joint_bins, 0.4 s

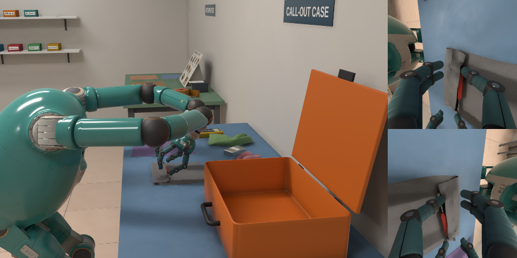R joints 115 49 -79 80 -56 106 60, 455 -104 851, -58 -1 -81, -81 0 58, 30, tips 0 -24 145, 12 23 146, -12 23 147. L joints 118 41 -80 75 -55 103 63, 455 45 848, -58 0 -82, 82 1 -58, 33, tips 0 25 145, 12 -24 146, -12 -24 146. Torso joints 344. Base. Camera 346 -1591 1419, 13 95 -27, 99 -14 -1

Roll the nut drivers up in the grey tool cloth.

143 141 132 149 103 113 136 60 128 128 128 128 128 128 128 128 128 146 143 128 168 106 104 151 171 128 144 128 128 112 128 128 112 128 128 128 128 128
